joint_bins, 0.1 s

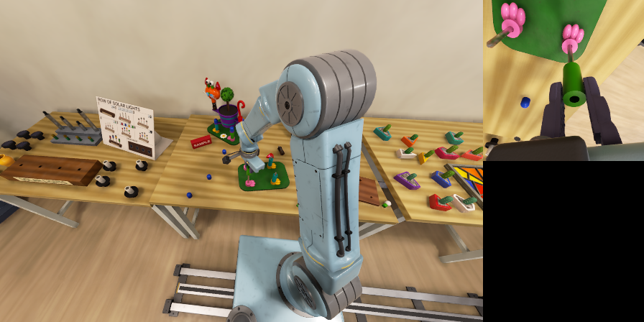R joints -32 25 -4 119 -8 42 65, 432 204 143, 0 0 -100, -77 -64 0, 20. Torso joints 510. Base. Camera 16 192 692, 63 6 -78, 10 -100 0

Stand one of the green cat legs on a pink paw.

128 129 128 129 129 126 129 36 128 128 128 128
